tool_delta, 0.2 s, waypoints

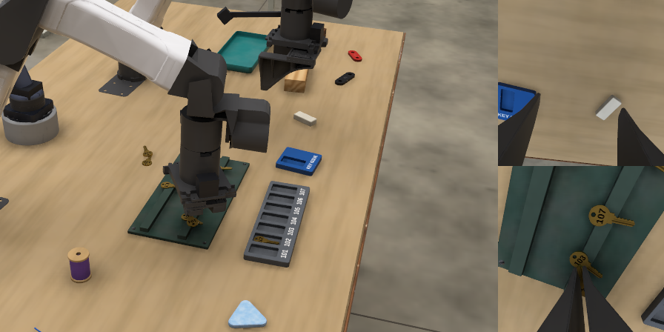R -69 647 869, -4 100 -1, 94 4 34, 5. L 62 567 1189, 1 100 -1, 31 0 95, 75. Camera 684, 2 54 84, 100 -4 0

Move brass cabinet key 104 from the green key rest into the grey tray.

R497512489500497493497 L500500500
